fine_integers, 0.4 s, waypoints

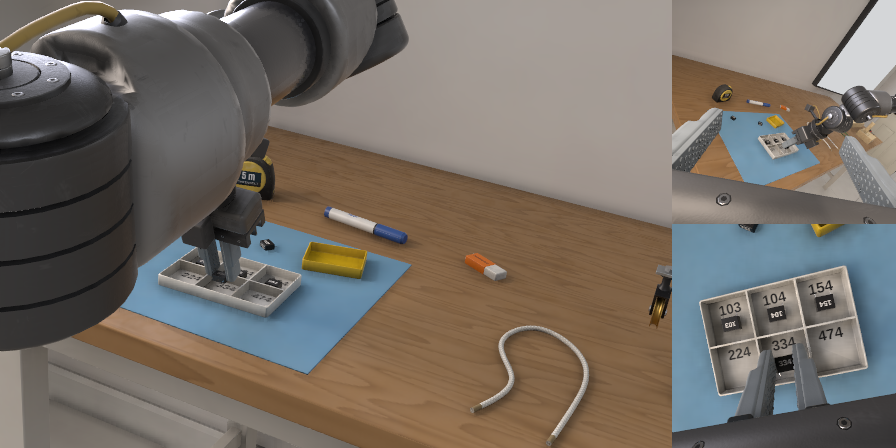R 658 -69 38, 38 0 -92, -1 -100 0, 17. L 508 321 288, 67 -74 -7, -69 -66 31, 110. Camera -209 -501 536, 87 29 -41, 36 -92 11
65789,-6862,3755,30811,-154,6099,1740,50763,32091,28828,18151,-4752,14692,11000

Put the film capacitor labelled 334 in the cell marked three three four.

65788,-6869,2462,30808,-140,6096,1435,50772,32137,28805,18149,-4750,14692,11000
